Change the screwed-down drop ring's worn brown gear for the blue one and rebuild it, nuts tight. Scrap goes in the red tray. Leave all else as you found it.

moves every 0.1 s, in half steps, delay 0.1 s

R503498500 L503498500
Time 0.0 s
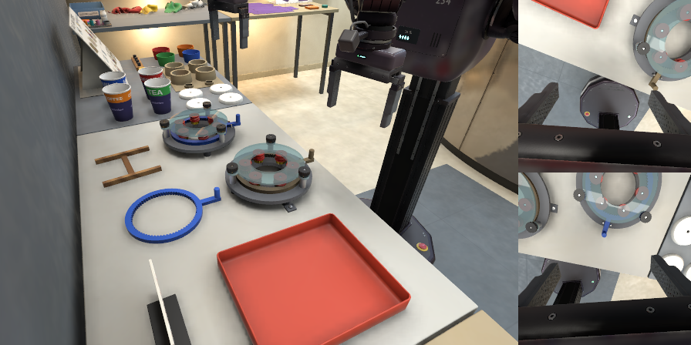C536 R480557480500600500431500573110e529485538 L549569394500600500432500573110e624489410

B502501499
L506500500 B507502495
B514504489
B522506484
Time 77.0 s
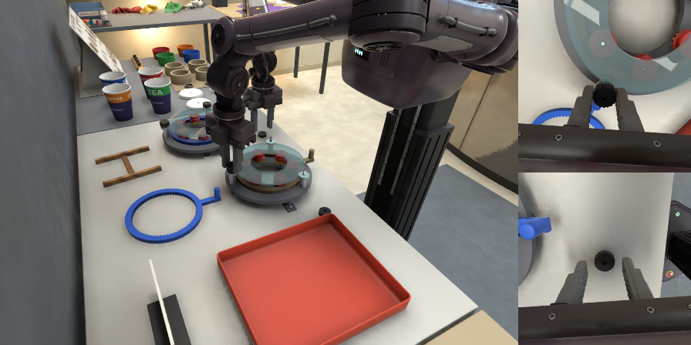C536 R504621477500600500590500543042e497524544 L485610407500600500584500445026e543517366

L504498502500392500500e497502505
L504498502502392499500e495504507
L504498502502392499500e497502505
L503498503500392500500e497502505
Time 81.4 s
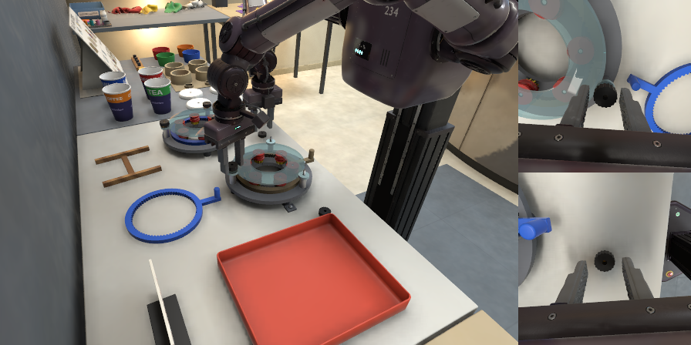C536 R504621477500600500590500543042e497524544 L485610407500600500424500435036e544503376

L504500499
hold
L503498500501500502472
hold
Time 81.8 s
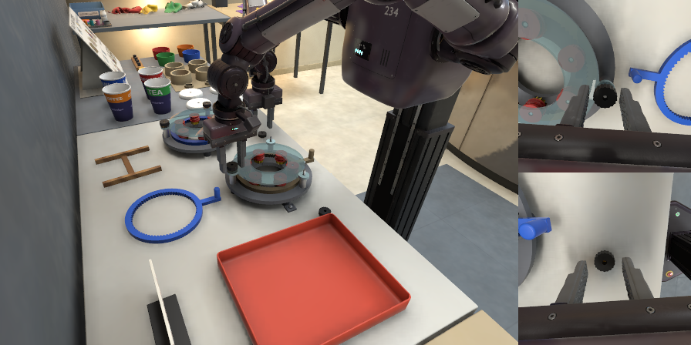C536 R504621477500600500590500543042e497524544 L485610407500600500414500449036e544502376

hold
hold
hold
hold
L504498499500492500500
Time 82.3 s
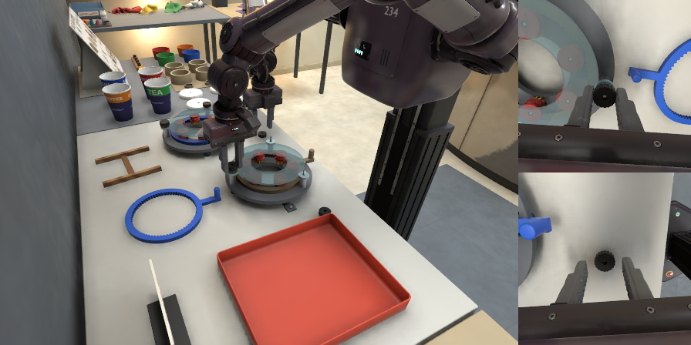C536 R504621477500600500590500543042e497524544 L485610407500600500414500449026e544502375

L504498499500454500500
L504498499500412500500
L504498499500394500500
L504498499500392500500
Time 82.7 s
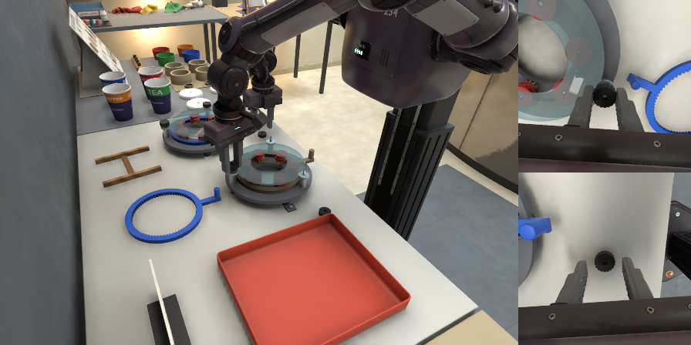C536 R504621477500600500590500543042e497524544 L485610407500600500436500423026e544505373

L506498500500392500500
L506496500500392500500
L504496502500392500500
L504496502500392500500e495526494
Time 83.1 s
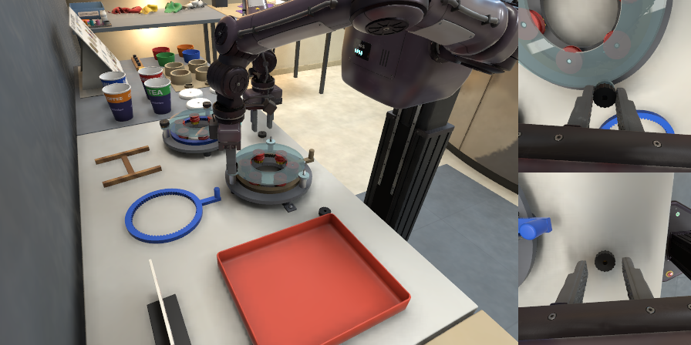C536 R504621477500600500590500543042e497524544 L485610407500600500515500401026e543512368

L504496502500392500500e496518498
L504496502502390499500e497508503
L504496502502390499500e497502505
L504496502500392500500e497504503
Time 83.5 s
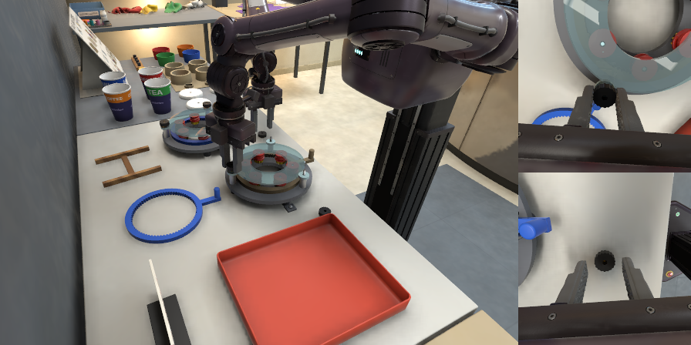C536 R504621477500600500590500543042e497524544 L485610407500600500584500445026e543516367

L504494502500392500500e498500504
L504494502500392500500e498500504
L504494502500392500500e498500504
L503494503500392500500e498498504
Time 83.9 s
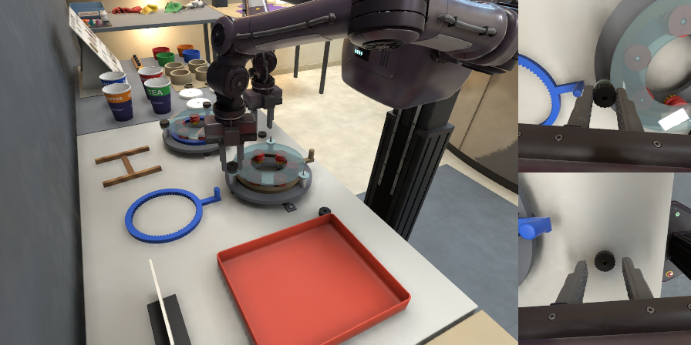C536 R504621477500600500590500543042e497524544 L485610407500600500597500525026e543516367

L503494503500392500500e497502505
L501494502500392500500e498498504
L501494502500392500500e498500504
L501494502500392500500e498500504
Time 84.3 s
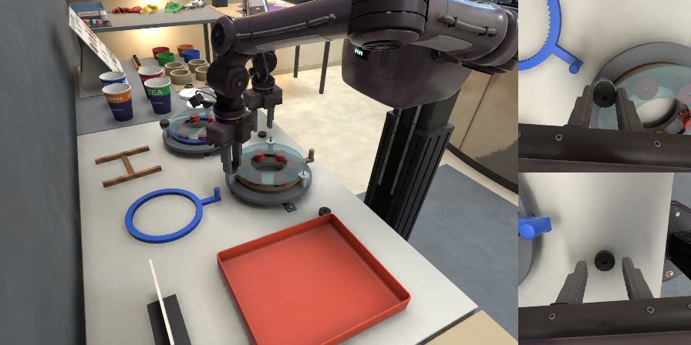C536 R504621477500600500590500543042e497524544 L485610407500600500546500589026e543516367

L501492502501392502500
L503496500501398502500e498520494
L503500500500438500500
L503500500500480500500
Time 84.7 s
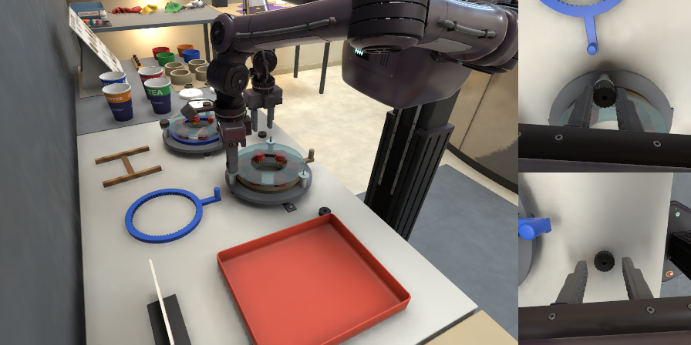C536 R504621477500600500590500543042e497524544 L485609407500600500467500594026e543518366

hold
hold
R503468497500544500503 L503482500
R505438493500588500507 L504466492500506500500e506476500
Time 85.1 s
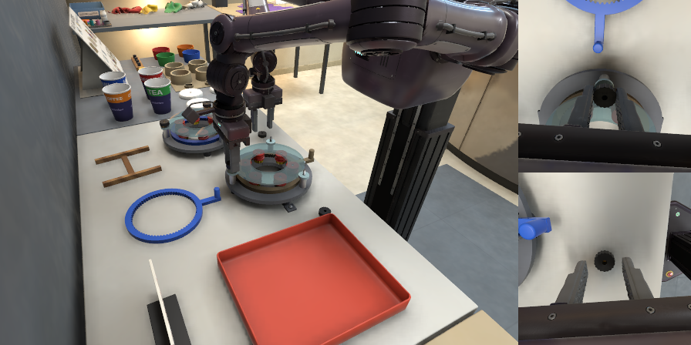C536 R504621477500600500590500543042e497524544 L485609407500600500459500591026e543518366

R510430484500602500500 L502472456501534502500e517468486
R514438470500602500510e492454472 L502490415501564502500e527474470
R518456450501600502500e481450446 L501498395500576500500e528480468
R524476438501602502503e472466429 L501498392500580500500e525480474
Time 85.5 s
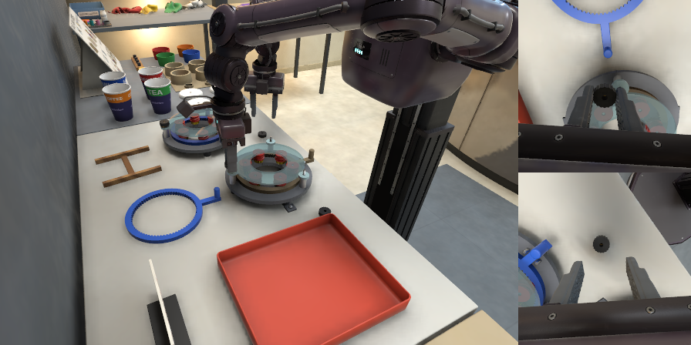C536 R505608474500600500596500472052e497517543 L485605398500600500484500599026e547513362

R526490434500602500500e471470419 L502498397500580500500e524482479
R526496434500602500500e478468414 L503500401500580500500e518484485
R527498436500602500500e480482415 L502516407498580501500e511506483
R527498433498602501500e481496419 L502534415498580501500e503534476
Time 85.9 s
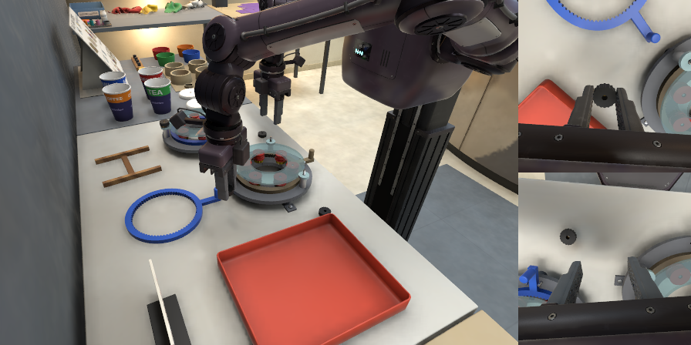C536 R510605459500600501549501413055e492510525 L485605375500600501544499590026e553508357

R527500433498602501500e487498419 L502564443500580500500e492556481
R526500431498602501503e496486417 L501584470500576500500e485564492
R526500434500604500500e501492421 L502570490498546501500e485554494
R527498436500602500500e499508428 L503542500498514501500e490536498
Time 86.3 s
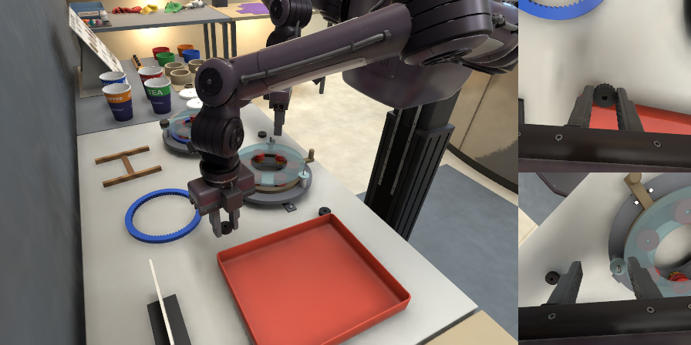C536 R516605444499600500473500404055e489507506 L485618361501600501587499549026e553518352

R527500436498602501500e502512428 L503518503498502501500
R525502437498594501500e512496430
R520506452498558501500e512494446
R513508468e506504464
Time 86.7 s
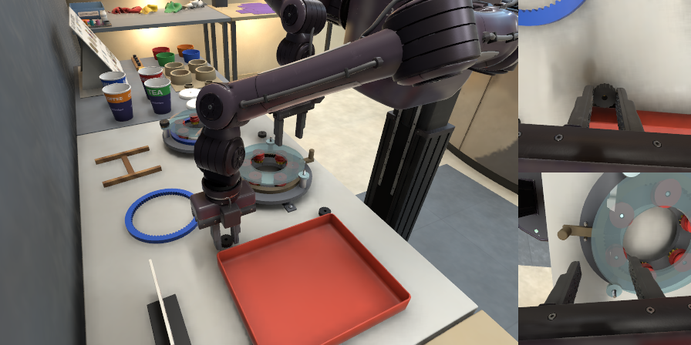C536 R521605429500600501414500449058e490507489 L485624361500600500590500543026e552523352

R507506486499504498500e503508482
R503502497
hold
hold
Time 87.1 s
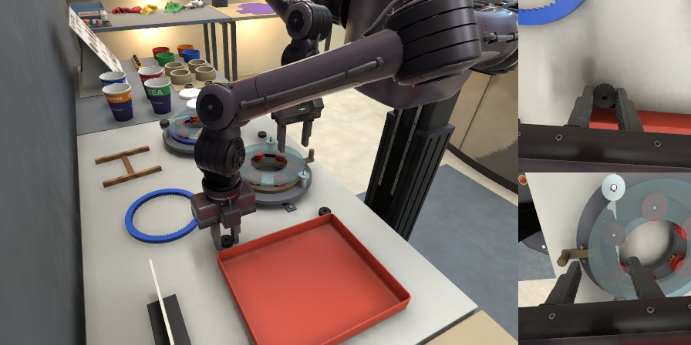C536 R523607424500600500409500458058e491508484 L485624361500600500590500543026e552523352

hold
hold
R501500504
hold
L503498503500502500500
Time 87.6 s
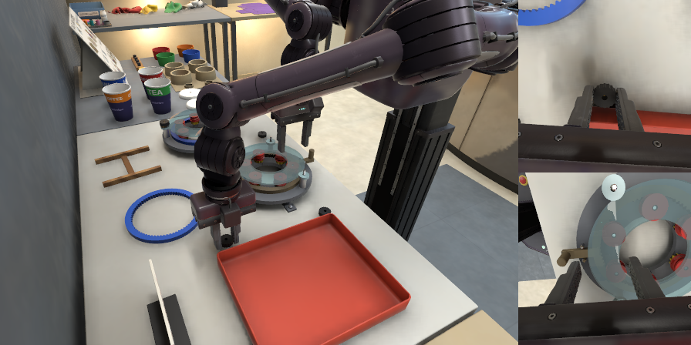C536 R523607425500600500409500457058e491508485 L485624361500600500590500544026e552522352

hold
hold
L503498500
R503508503 L503506500
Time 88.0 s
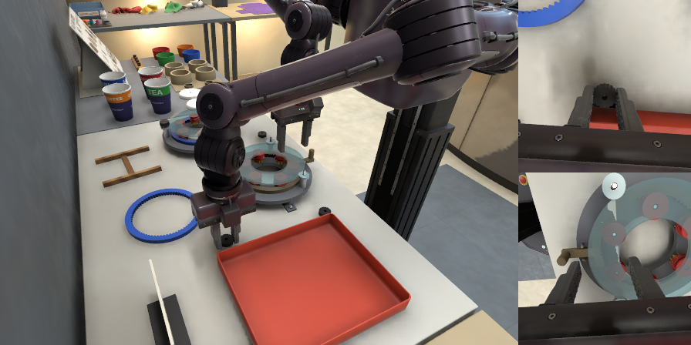C536 R523607425500600500409500457058e491508485 L485624361500600500590500543026e552522352

R503526503 L501518502
R501536502 L501520502
R501534502 L501510502
R503522503
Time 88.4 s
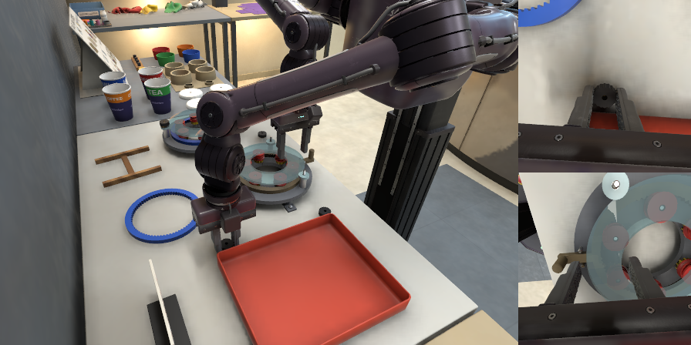C536 R523613425500600500409500458058e491511483 L485628361500600500590500543026e552524352

R501508502
R501500502
hold
R501498502498500501468 L504498502500498500516
hold
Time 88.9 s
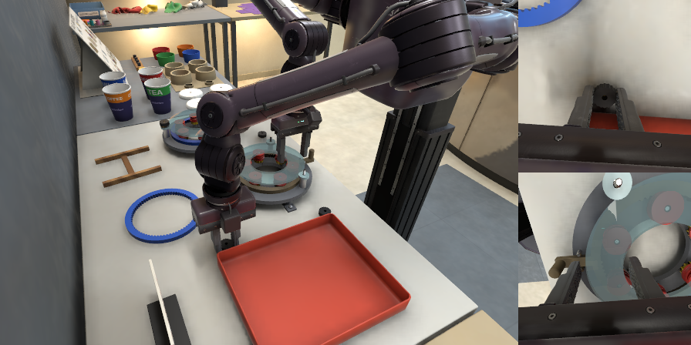C536 R523615425500600500409500457058e490513482 L485628361500600500590500543026e552524352

L501498502500500500500
hold
hold
hold
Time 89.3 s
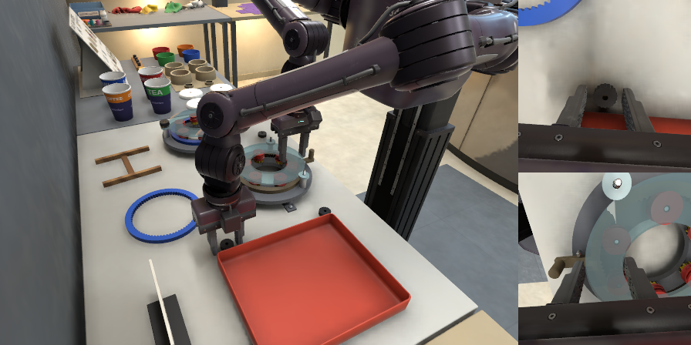C536 R523615425500600500409499457042e490513482 L485628361500600500590500543042e552524352

hold
hold
R501494502 L501486502
R501484502 L501462502
R501470502 L508438509
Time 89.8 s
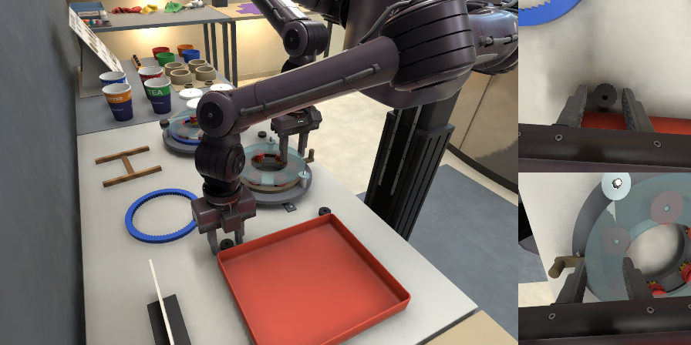C536 R523614425500600500410500457042e490513483 L485627361500600500590500543042e552524352

R503458503 L518422524
R480458507 L530432542500500500503
R439470512e499478540 L544460565
R409482516 L553486578500500500504
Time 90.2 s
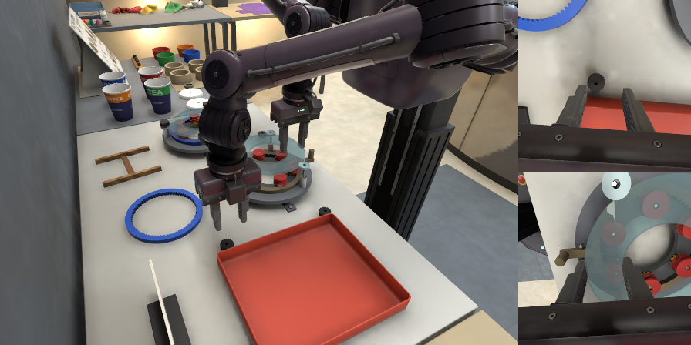C536 R521607425500600500410500457042e490509486 L488612366500600500590500543042e556516349

R399492517500502500500 L554496583e507492496
R398498518 L557500583e500494503
R399498517 L557498583e497500503
R401496516500502503500 L558498582e491502508
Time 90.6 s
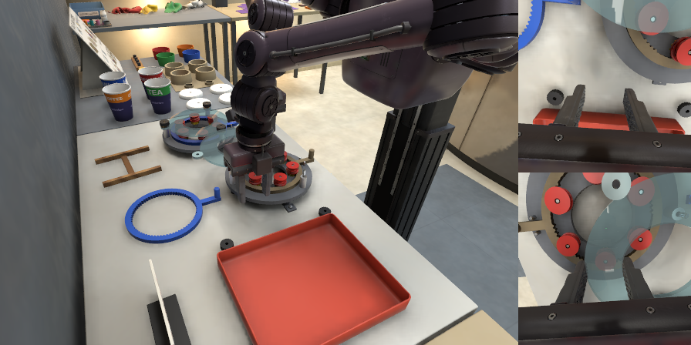C536 R499605429501600500409501458042e489507497 L500611383499600500590501543046e559513348

R401496516 L558498582e486504512
R399498517 L549500571e485504513
R400498518 L534500550e486500514
R399498517500502503500 L519498529e491504508
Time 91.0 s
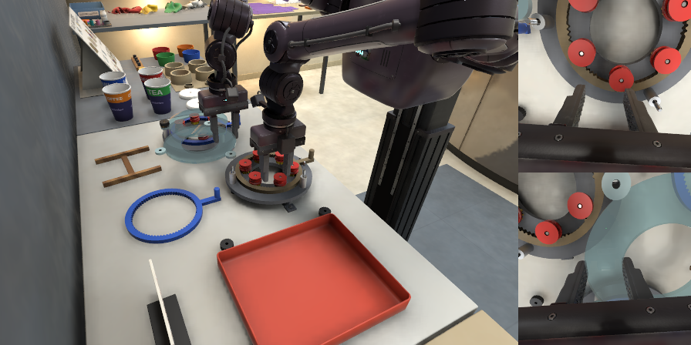C536 R477605432500600500409500459042e489507500 L512610401499600500590501543046e557514349

R401498516 L509498511e495504504
R401496516
R401496516
R402498514498502501500
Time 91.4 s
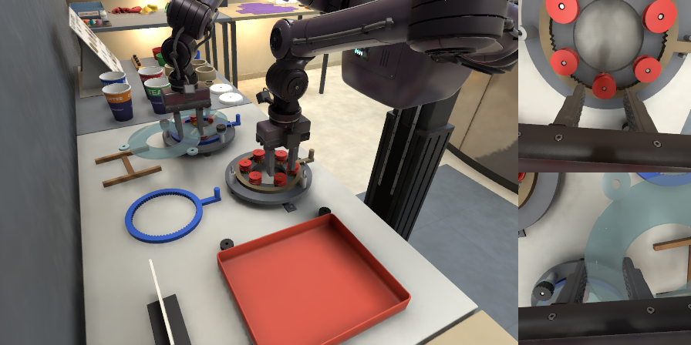C536 R453605436500600500409500459042e489509498 L514610404500600500590500543046e556514350

R402500514
R414522515500502503500
R434552511e497580434
R458564506
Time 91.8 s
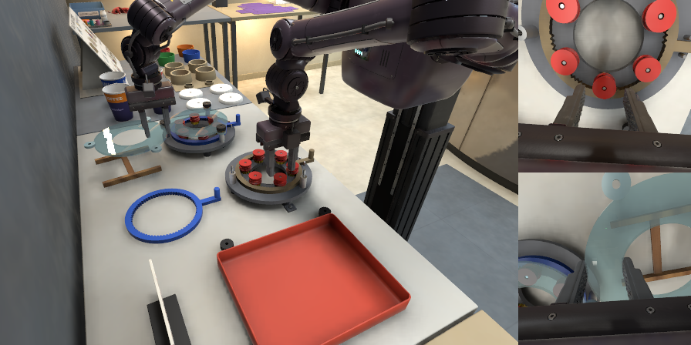C536 R432607440500600500408500460042e488516487 L514610404500600500590500543046e557514350

R485552504
R501530502
hold
hold
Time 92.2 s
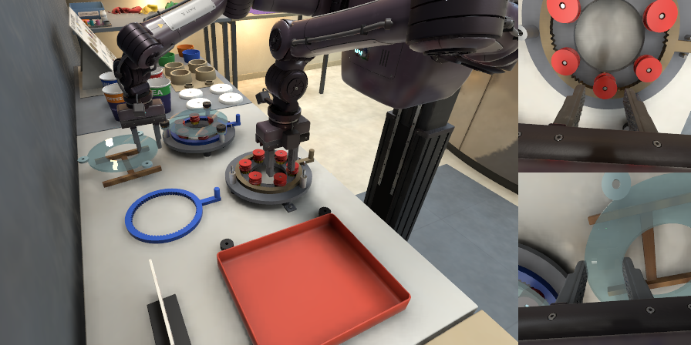C536 R426618440500600500408500460042e487527482 L514611404500600500590500543046e556513350

hold
hold
hold
R504498502
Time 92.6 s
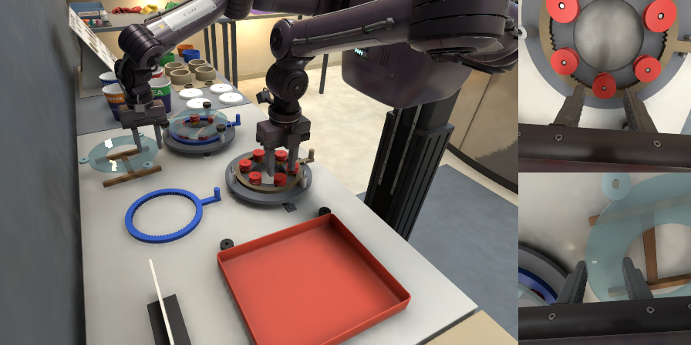C536 R426618440500600500408500461042e487527482 L514610404500600500590500543046e557513350

hold
R507496502
hold
hold
R504498502
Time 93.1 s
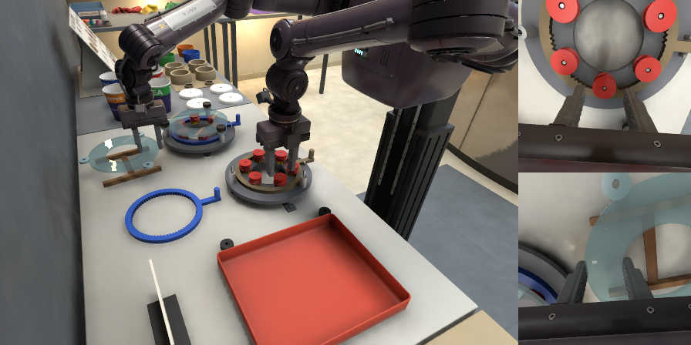C536 R426618440499600500408499461042e487527482 L514610404500600500590500543046e556513350

R504500502 L503502500
R504514502500500500500 L503514500
R504530502 L503528500
R504534499e506544479 L500532500
R504526499e506538482 L500526500
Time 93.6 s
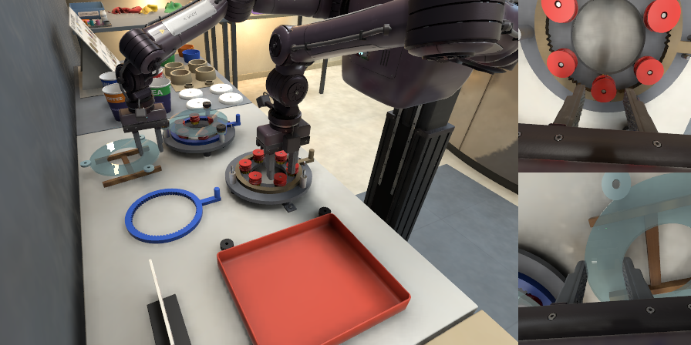C536 R426622440500600500408500461042e488530481 L514614404500600500590500543046e556515350

R505514503e504522486 L504514502
R505500503e504512489 L504504502500500500500
Re505508488
R507498502500500500516 L503498500500500500470
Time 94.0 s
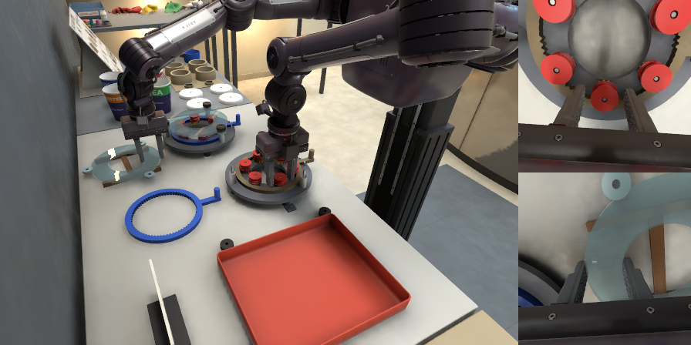C536 R426626440500600500408500461042e488534479 L514618404500600500590500543046e554517351

hold
hold
hold
R505498503
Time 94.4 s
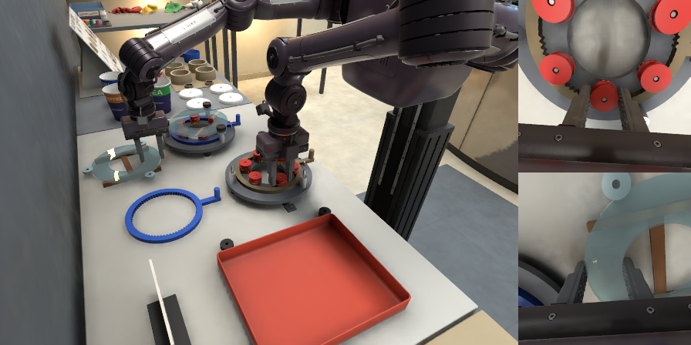C536 R426626440500600500408500461049e488534479 L514618404500600500590500543031e554517351

hold
R505494503 L503494500
R505474503 L503470500
R507450502500500500497 L502446496
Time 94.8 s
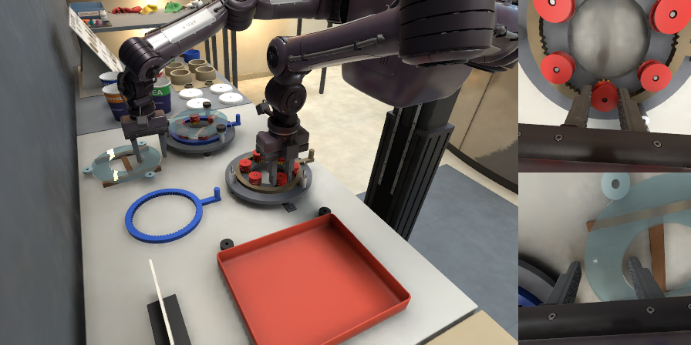C536 R426625440500600500408500461058e488534479 L514617404500600500590500543031e555517351

R510422502 L500440469
R517406501 L498450439
R538416499 L497470416
R566442494502498499500e500448544 L497494406
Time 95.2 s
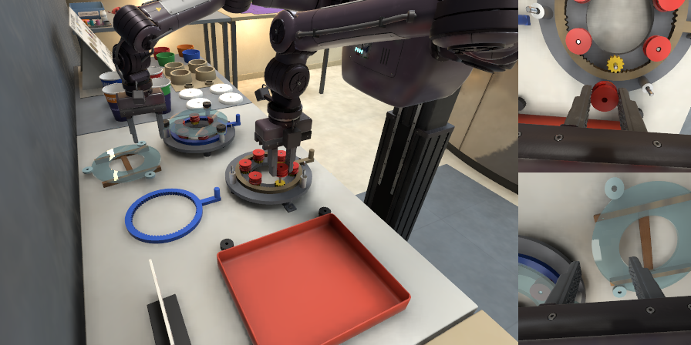C536 R428608440499600500408499461057e487524483 L513605395500600500590500543031e561511346

R586468493502498499496e501460551 L495518410e535508476
R600488492500498500493e502468548 L496538420
R604498491e501480541 L497562447
R604502491e500490528 L501580476
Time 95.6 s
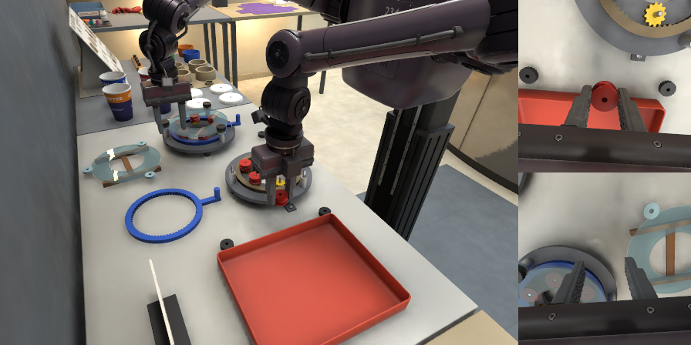C536 R447602438499600500409499459048e487513497 L512611376500600501590500543031e570513340

R603500489e501492517 L501568492
R603500489500498497500e506482508 L502544499
R606500489e507482499 L501520502
R606498489e503492495
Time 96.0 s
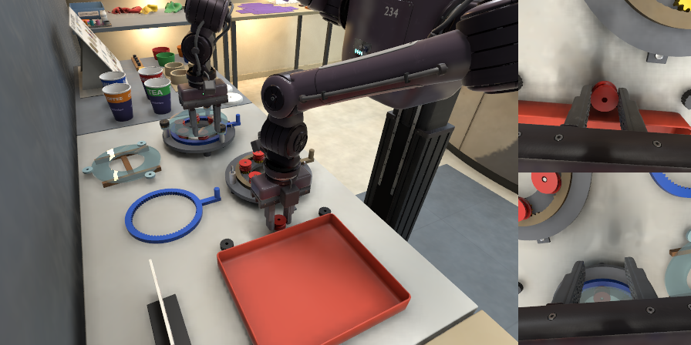C536 R470602435500600500409500458048e488510503 L512624374500600500590500543031e568520339

R605498488e499500493
R602502487500498500500e498502486
R593518490e498508476
R582532491
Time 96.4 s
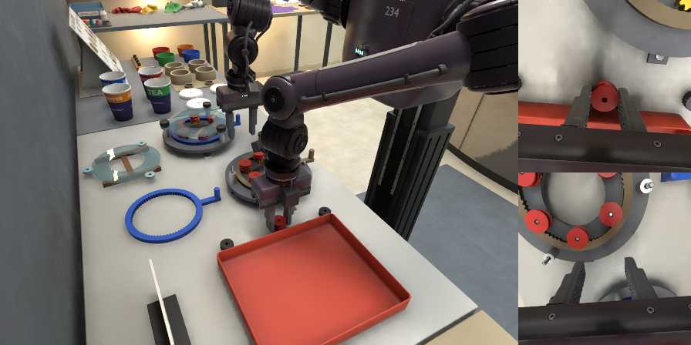C536 R492603432499600500410499457048e489508502 L512624374500600500590500543031e568520339

R549536496
R518532500
R504518502
R501504502
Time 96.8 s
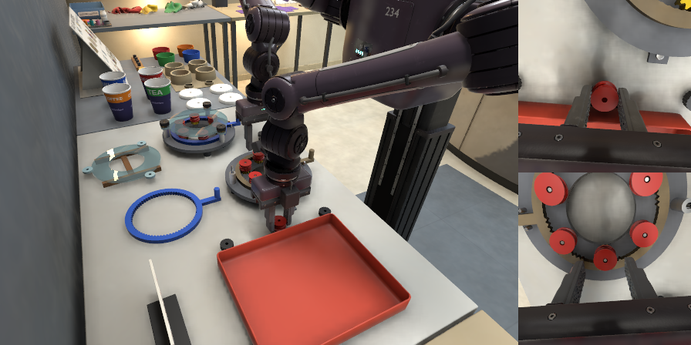C536 R501610431499600500409500458048e488512498 L512624374500600500590500543031e568520339

hold
hold
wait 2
R500500503
R497500503
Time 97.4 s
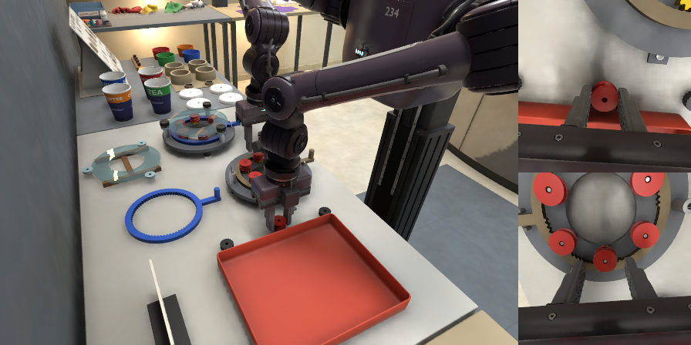C536 R501610431500600500410500457048e487512497 L512624374500600500590500543031e568520339

hold
R501498502
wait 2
R503514503 L501512502
R503530503 L501524502
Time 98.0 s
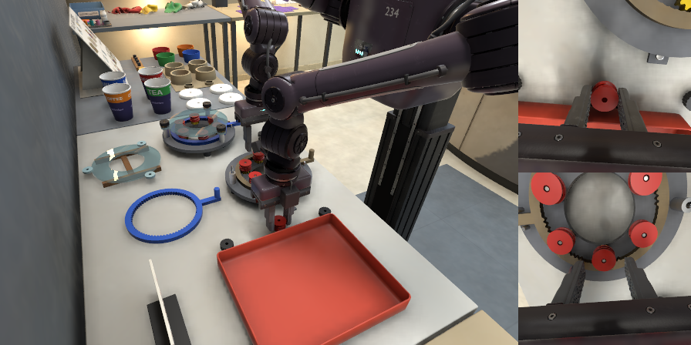C536 R501610431500600500409500457048e487512498 L512624374500600500590500543031e568520339

R501532502 L503518500
R501526502
R501514502
R501504502
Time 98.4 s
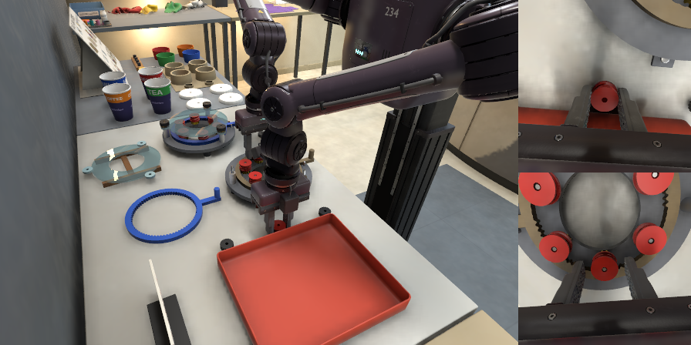C536 R501617431500600500410500457048e487516496 L512628374500600500590500543031e567522339

hold
R501500502499500498468 L503498503500500500515
hold
hold
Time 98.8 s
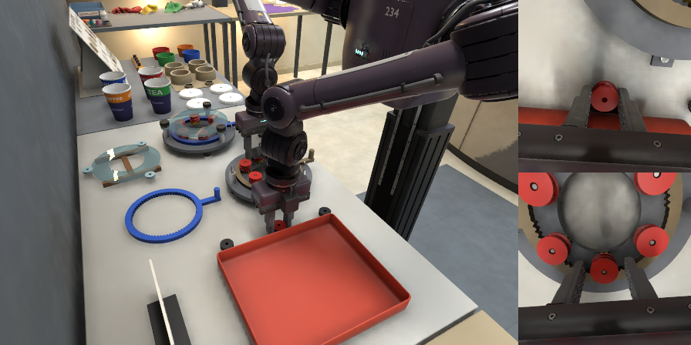C536 R501618431500600500410500457048e486517496 L512628374500600500590500543031e567522339

hold
hold
hold
R503494500 L500496500
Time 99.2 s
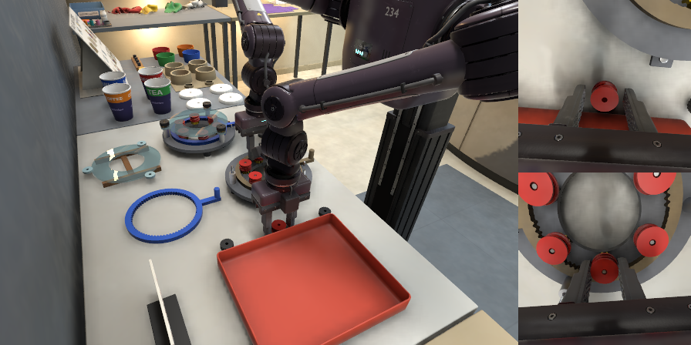C536 R501618431500600500410500457031e486517497 L512628374500600500590500543046e567522339

R503468500 L501476502
R502442506e509466511 L501450504
R502432524 L497432513
R503436547 L494430524
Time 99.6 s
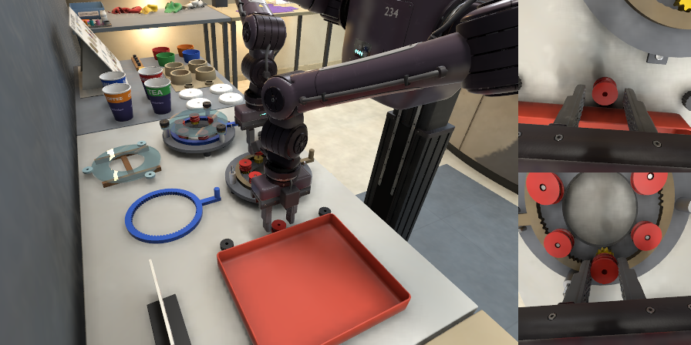C536 R501611431500600500410500457031e487513498 L512622374500600500590500543046e568519339

R502458571 L483448545
R501484588e511492582 L474468566e453484537
R500500594e520484583 L469486575e445490546
R501508591e524490582 L469496578
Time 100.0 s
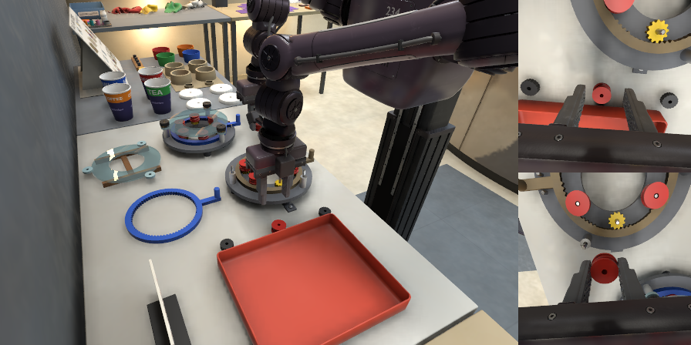C536 R501602446500600499410500457031e490508515 L508611383500600500590500543046e564514343

R503528578 L472500578
R505554559 L472498573
R504576536e489552515 L480498556
R502582514 L486500536
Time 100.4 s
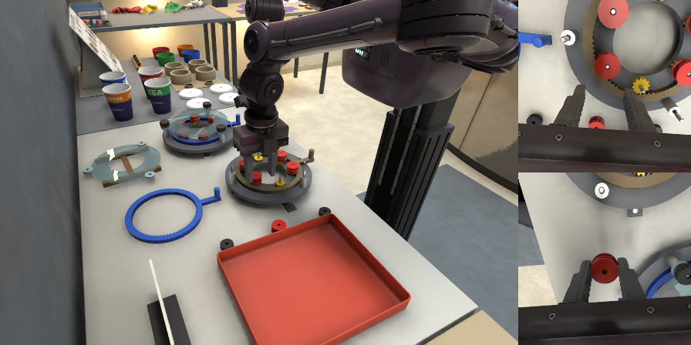C536 R502609463501600499410500457031e493511530 L501610401500600500590500543046e552515354

R501564502 L494500515
R504540499 L503500503
R504518499
hold
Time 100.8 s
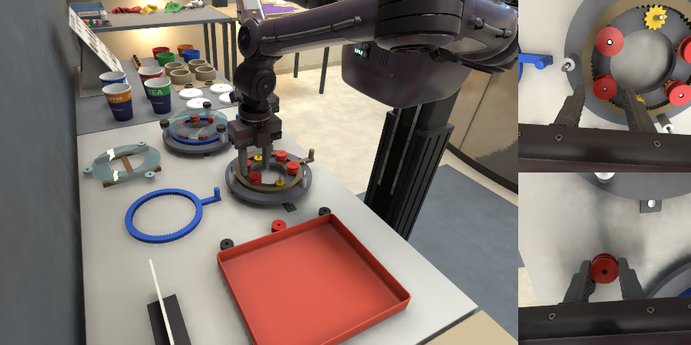C536 R501623465501600500410501457031e490519529 L499611405500600500590500543046e549515358

hold
hold
hold
hold
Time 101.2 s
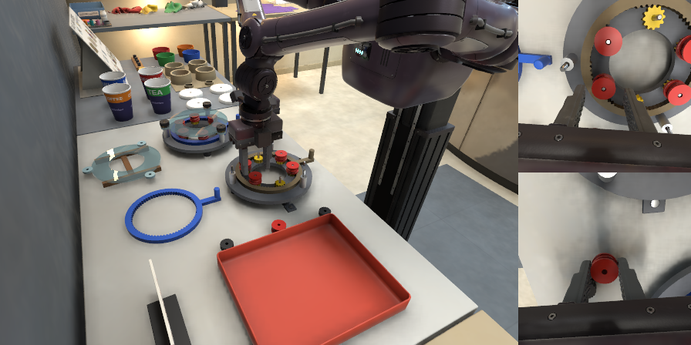C536 R501624465500600500410500457031e490520529 L499611406500600500590500543046e549515358

R503498497 L503498497
R505498496 L503498497
hold
hold
hold
